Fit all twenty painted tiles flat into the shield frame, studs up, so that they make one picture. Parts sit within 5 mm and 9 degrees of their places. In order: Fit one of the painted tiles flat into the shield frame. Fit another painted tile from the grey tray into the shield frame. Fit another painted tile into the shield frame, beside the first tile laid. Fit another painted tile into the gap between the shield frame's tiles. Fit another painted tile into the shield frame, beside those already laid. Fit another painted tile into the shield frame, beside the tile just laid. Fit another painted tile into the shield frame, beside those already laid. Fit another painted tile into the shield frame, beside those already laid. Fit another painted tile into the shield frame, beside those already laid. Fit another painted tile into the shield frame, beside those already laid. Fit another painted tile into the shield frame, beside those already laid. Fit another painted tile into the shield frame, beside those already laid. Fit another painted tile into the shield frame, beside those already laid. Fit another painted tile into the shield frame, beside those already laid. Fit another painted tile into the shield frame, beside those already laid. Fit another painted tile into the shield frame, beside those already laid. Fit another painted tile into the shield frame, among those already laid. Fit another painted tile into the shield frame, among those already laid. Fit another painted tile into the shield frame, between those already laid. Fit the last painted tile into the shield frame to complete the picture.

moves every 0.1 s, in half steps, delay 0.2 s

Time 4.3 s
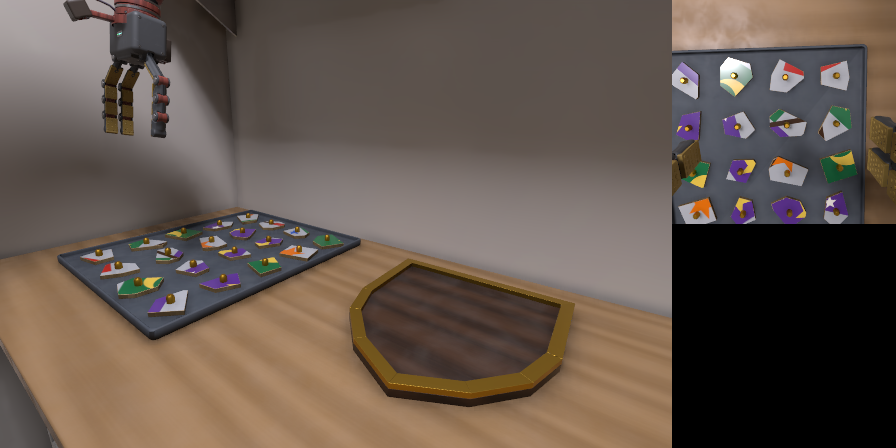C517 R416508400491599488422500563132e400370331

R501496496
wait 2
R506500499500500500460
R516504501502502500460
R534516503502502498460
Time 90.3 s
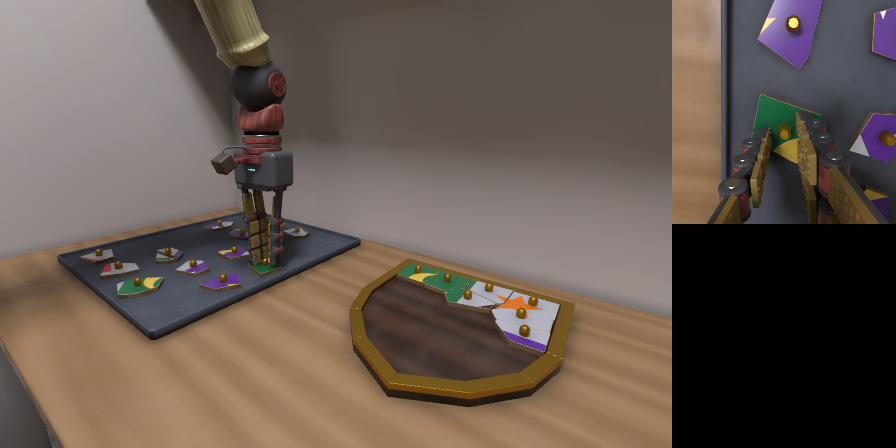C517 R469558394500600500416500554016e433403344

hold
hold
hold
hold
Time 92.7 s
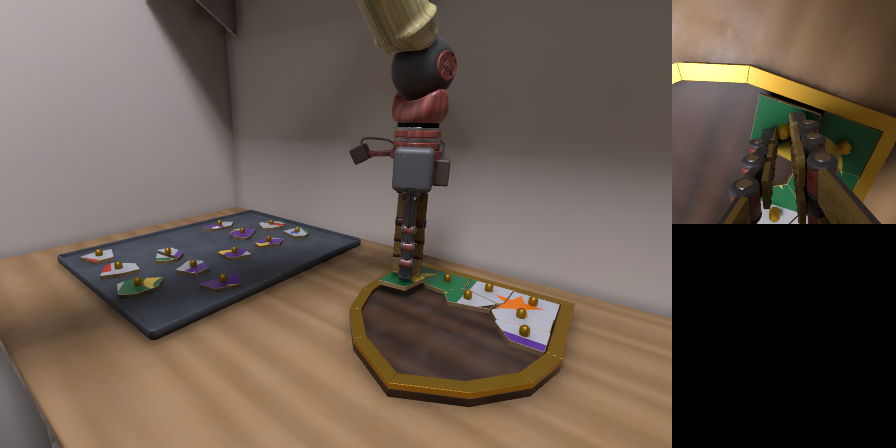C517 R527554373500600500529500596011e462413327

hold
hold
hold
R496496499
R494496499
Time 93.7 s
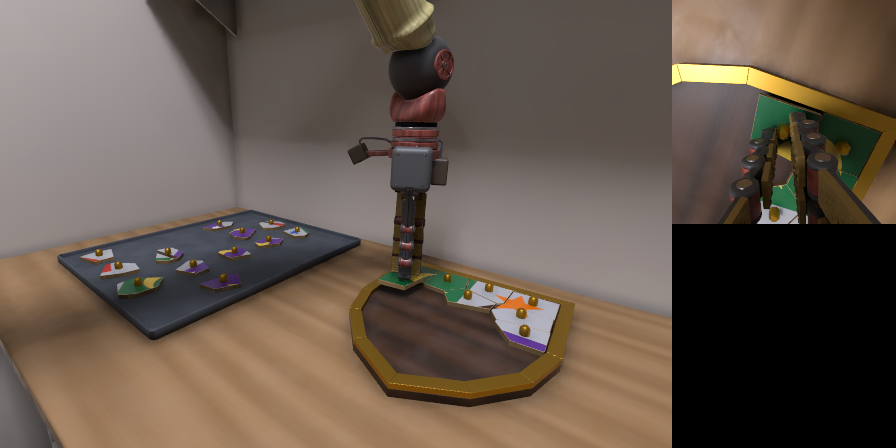C517 R526554373500600500529500596011e462413327

R498498498
R498500498
R498506500
R498508500
R496508499
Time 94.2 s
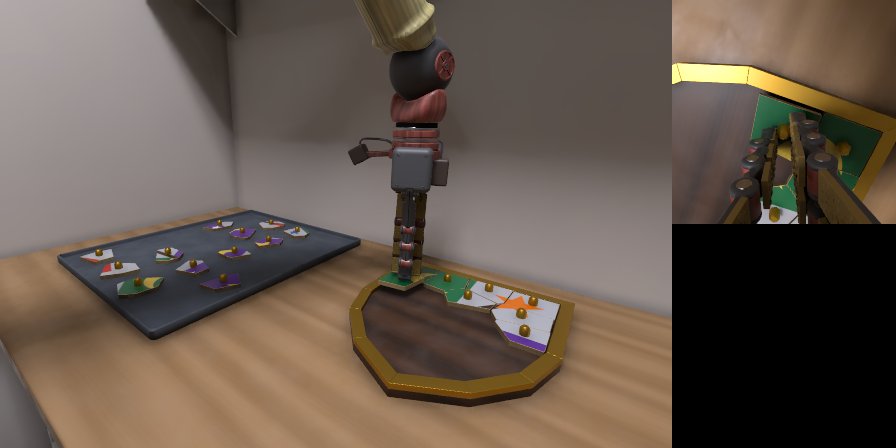C517 R526554373500600500529500596011e462413328

R498506500
R498504502
R499502504
R499500504
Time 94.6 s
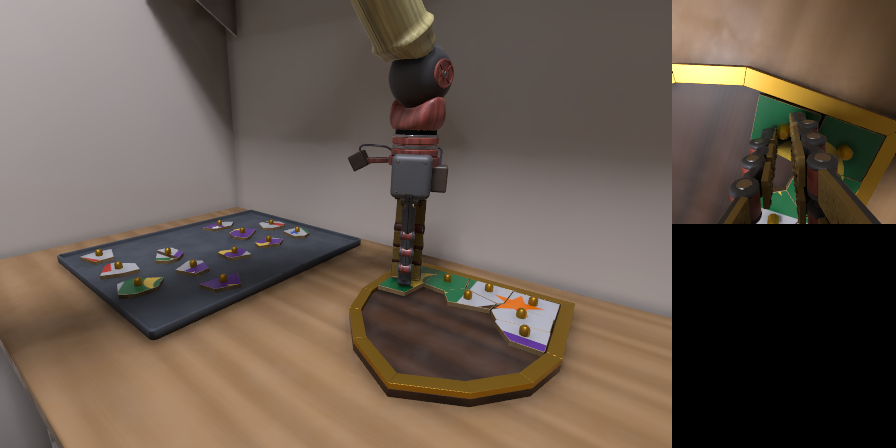C517 R526557373500600500529500596011e463415328

R498500502
hold
hold
R496498499500500500513
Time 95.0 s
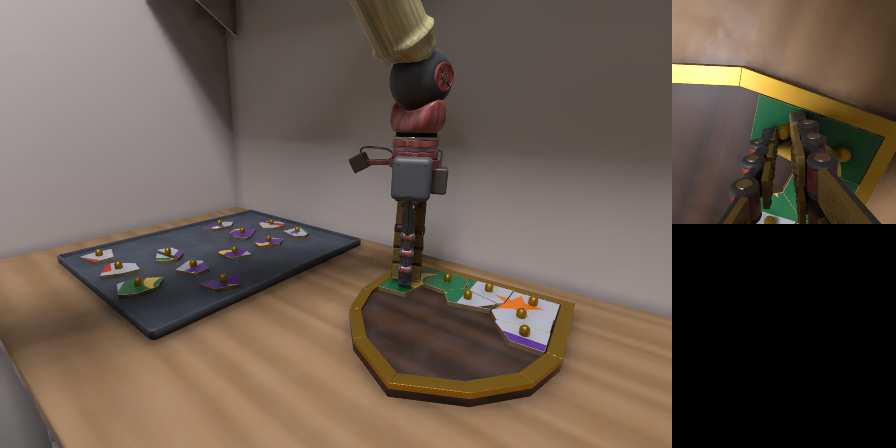C517 R527557374500600500529500596011e463416328

hold
hold
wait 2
R498498500
R498496500
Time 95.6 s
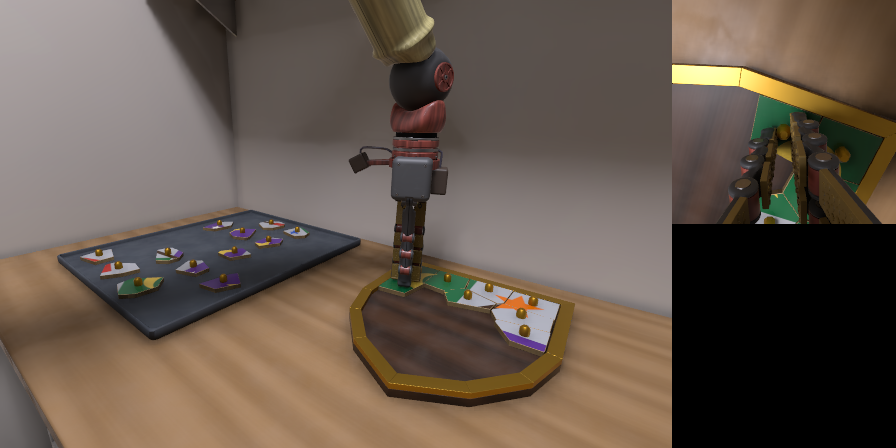C517 R526557374500600500528500596017e463416328

hold
R496492497
R496486497
R490472498500502500500
R478454500500504500500
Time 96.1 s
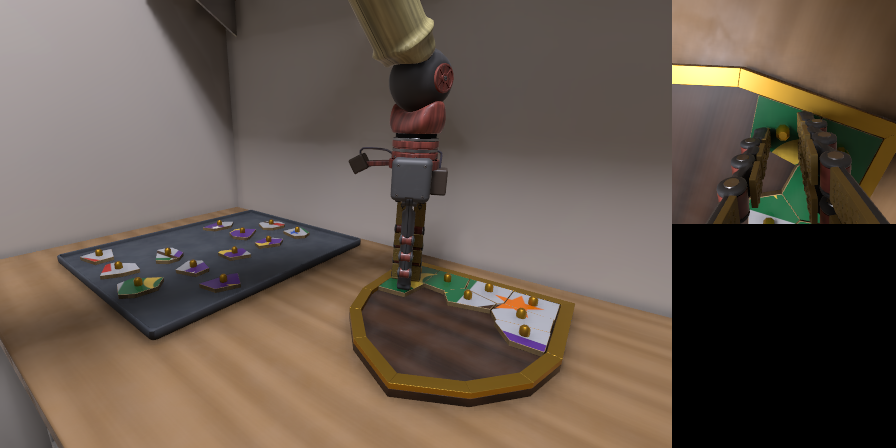C517 R527557374500600500529500596024e463415328

R451448501500512500500
R418454502500520500500
R390470501500528500500
R379484503500530500500
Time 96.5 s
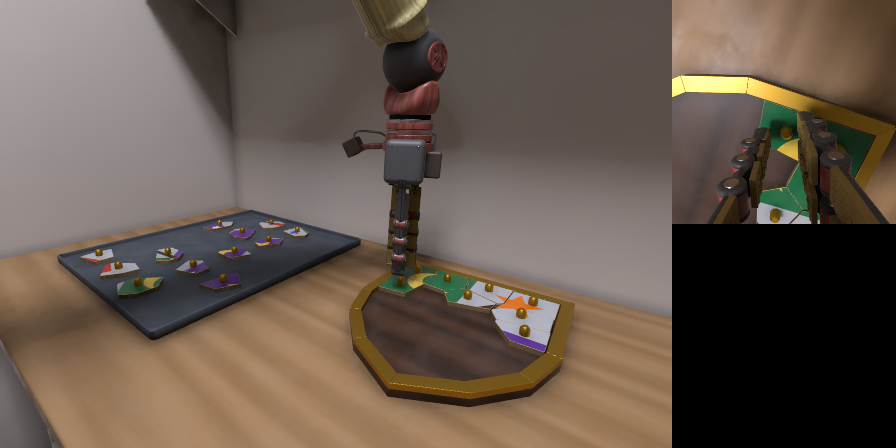C517 R523550374500600500532500595024e459409327

R375494502500532502500
R375498502500532502500
R375496502500532502500
R373498502500532502500
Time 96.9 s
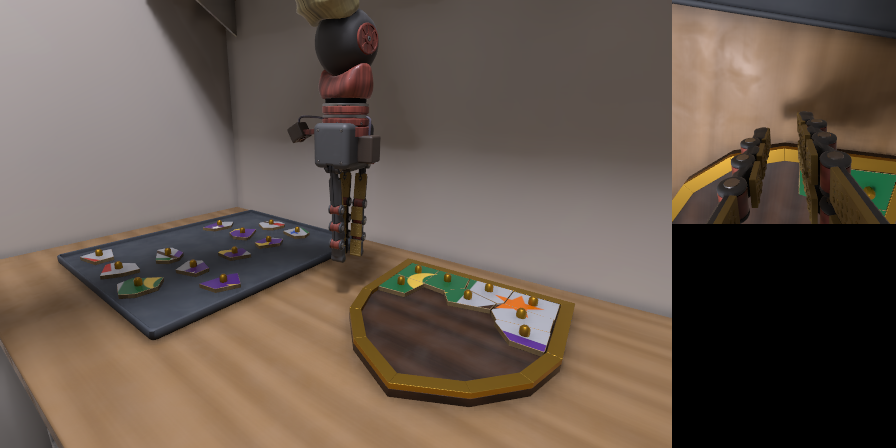C517 R496546375501600500553499585024e444395328

R376502500500532502500
R380506501500532502500
R394514500500528502500
R416524500500522502500
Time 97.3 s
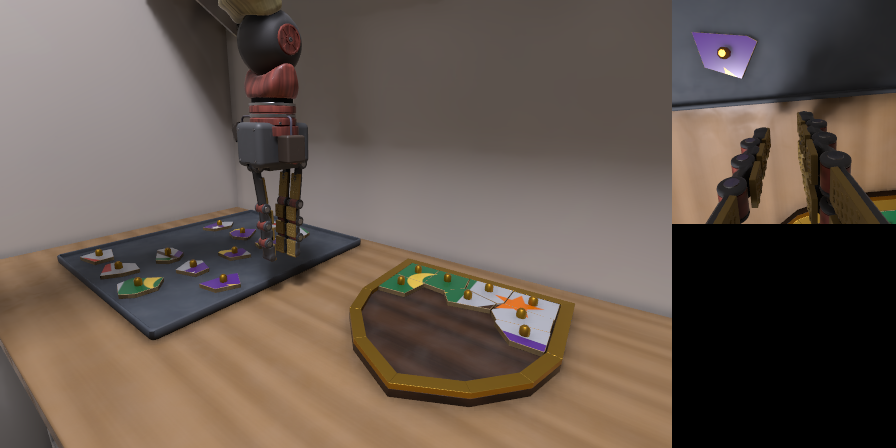C517 R471547375501600500571500571024e431390331

R445526499502514502500
R469520500502508500500
R486510497
hold
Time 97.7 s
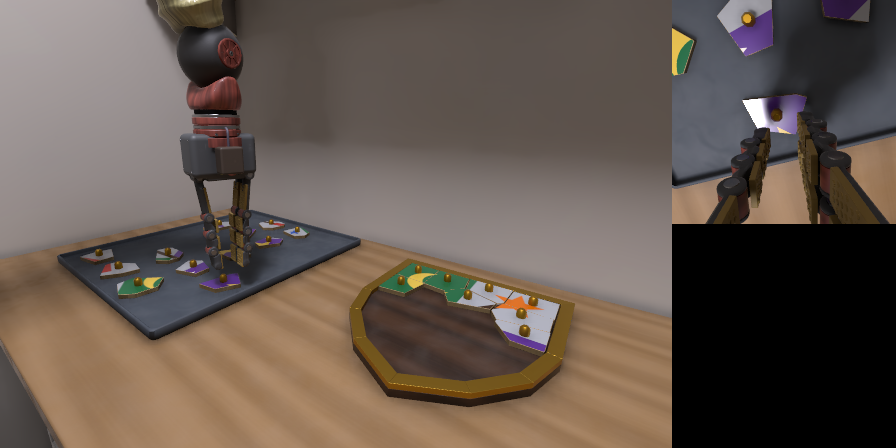C517 R457551375500600500580500560024e427390333

R500498498500500502500
hold
hold
hold
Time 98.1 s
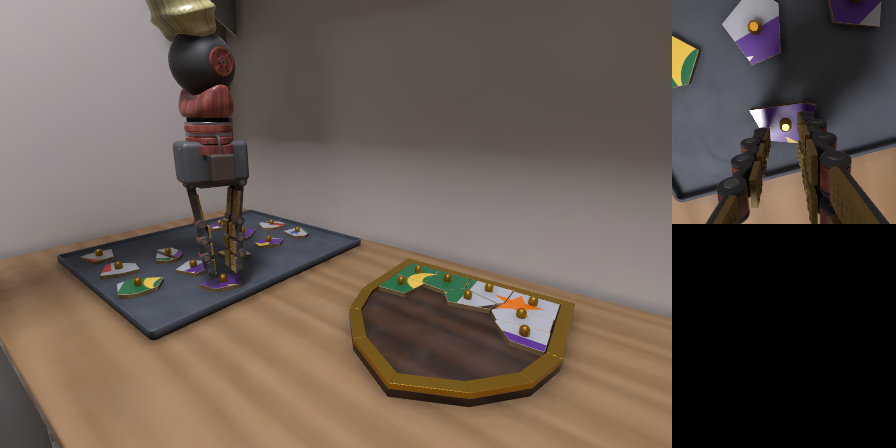C517 R455553375500600500581500559024e426391334

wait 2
R501496496
hold
R500498498
hold
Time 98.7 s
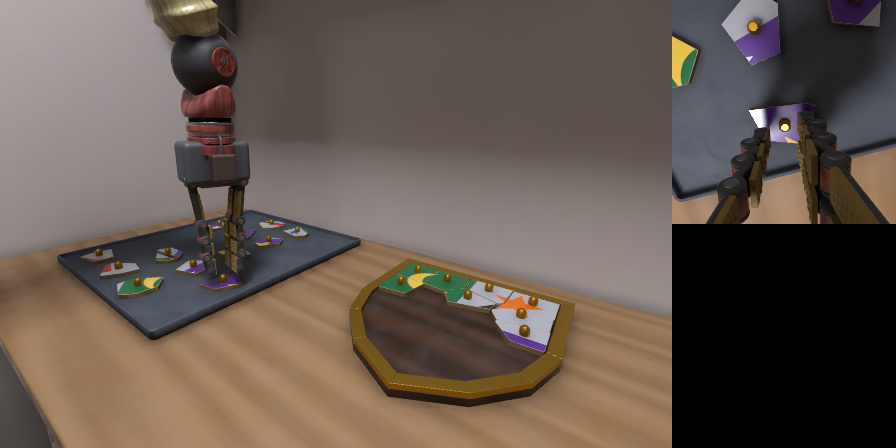C517 R455553375500600500581500559024e426391334

hold
R500502498
R500508498
R498514498
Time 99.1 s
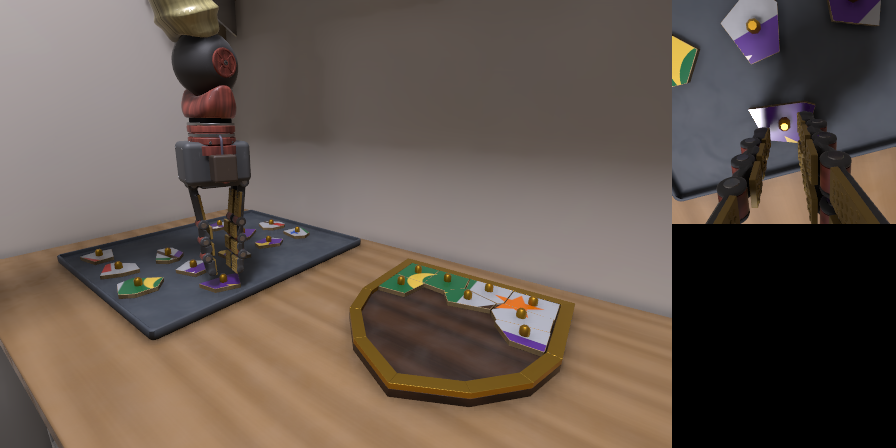C517 R455553375500600500581500559024e427391334

R498516500
R498514500
R500510498500500500476
hold
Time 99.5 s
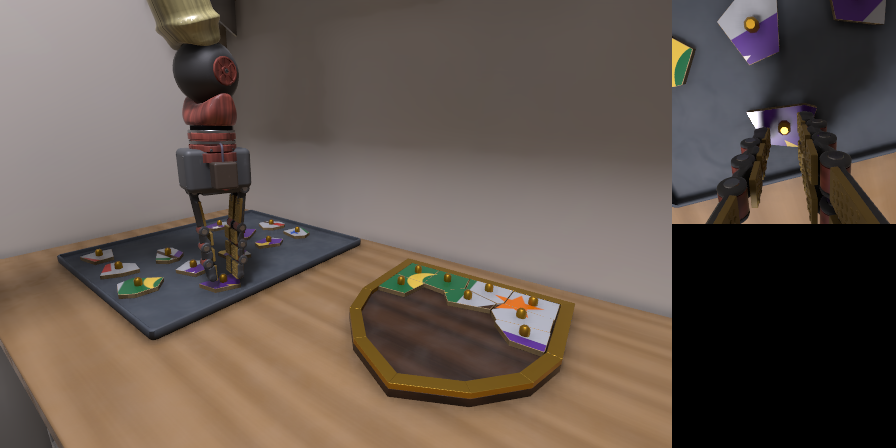C517 R455557376500600500581500559024e428394336

hold
R498496498
hold
hold
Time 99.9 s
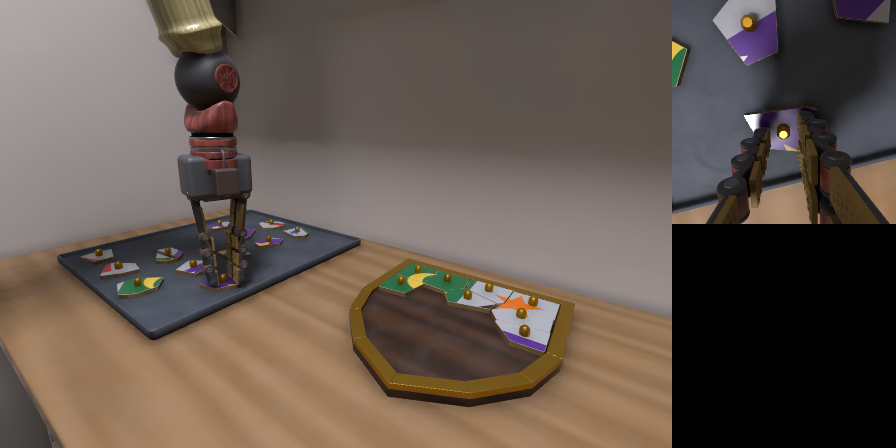C517 R455558375500600500581500559022e428395336

hold
hold
hold
hold
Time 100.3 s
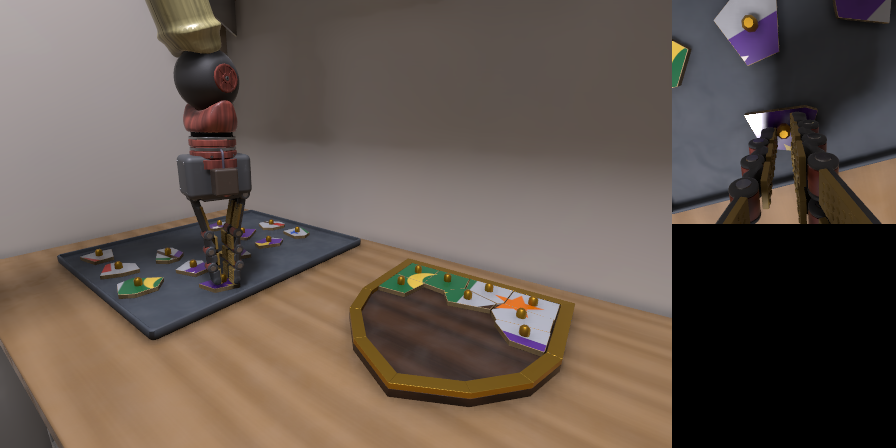C517 R455558375500600500581500559011e428395336

hold
R498490498
R503480496500498500500
R516460491502484500500
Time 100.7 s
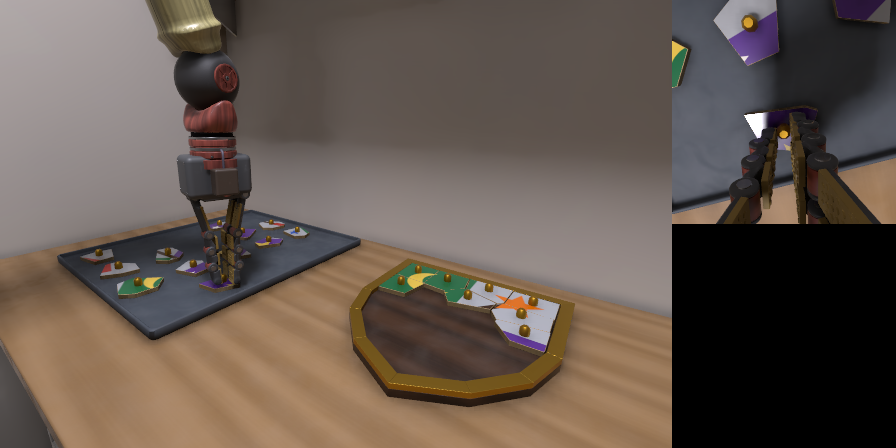C517 R455558375500600500581500559011e428395336

R534448482500466500500
R556452472500446500500
R574466464500430500500
R586484458500420500500
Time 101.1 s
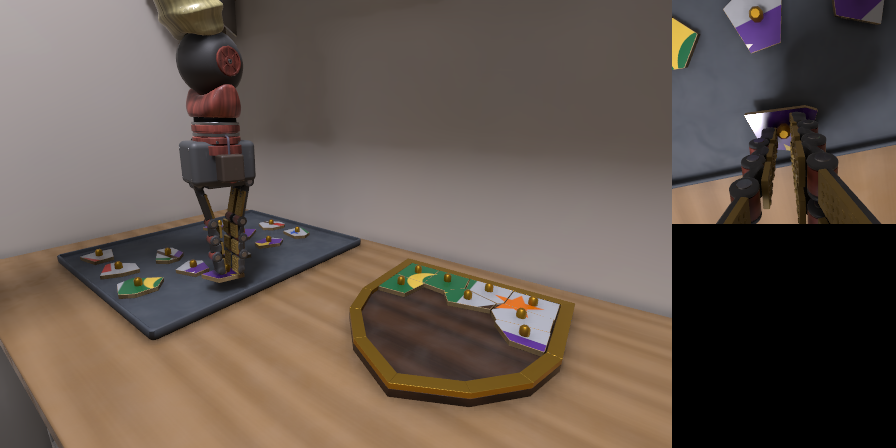C517 R460550373500600500570500571011e429389330

R590490456498416500500
R588496456498416498500
R588496458500414498500
R586498456500414498500
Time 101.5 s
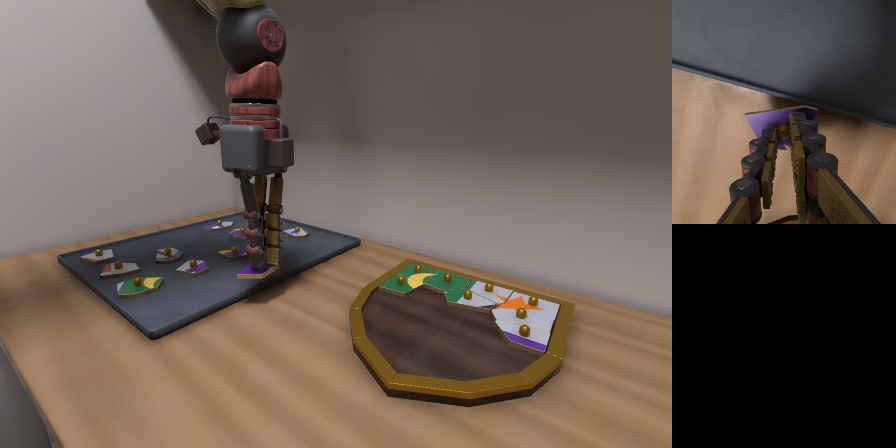C517 R477547365499600500522500598011e438390324

R588496456500414498500
R588496458498414498500
R586496458498414498500
R586496458498416498500
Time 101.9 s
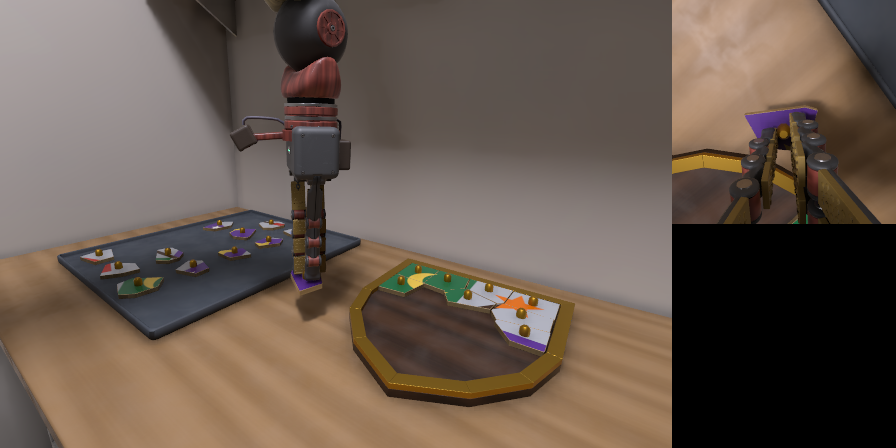C517 R496547357499600501463499593011e448393318

R586496458500416498500
R586496458500414498500
R588498458500414498500
R588496458500414498500
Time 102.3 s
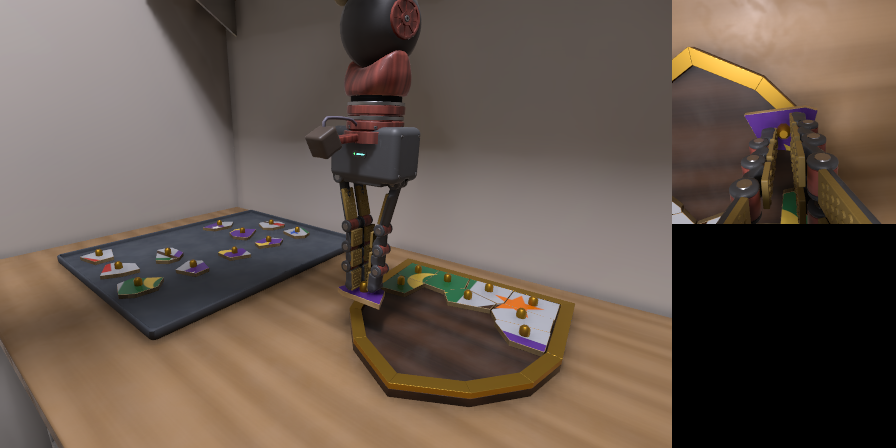C517 R514547348499600500417499556011e457397313

R586500458500416498500
R583502459500418498500
R579508460498422498500
R568516466498432498500
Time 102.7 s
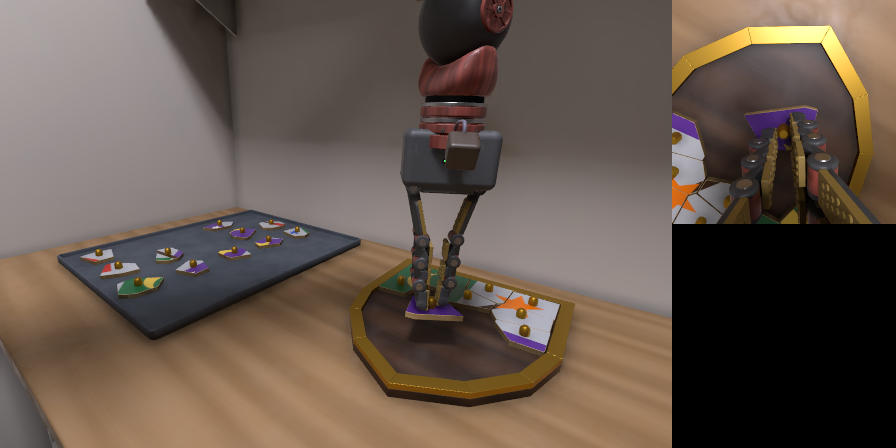C517 R532548340499600501400499500011e466404308

R552524473500446498500
R532522484500464498500
R516514491500480498500
hold
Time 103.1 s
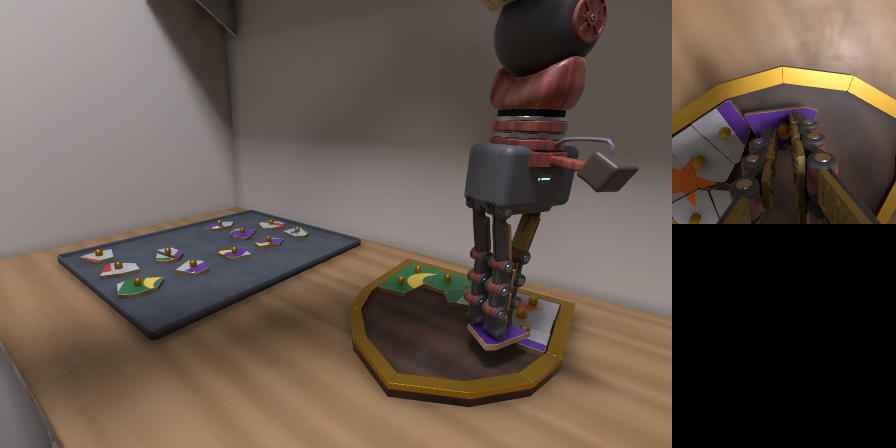C517 R545552333499600500410499457011e473412305

R498498498
hold
hold
R498496500
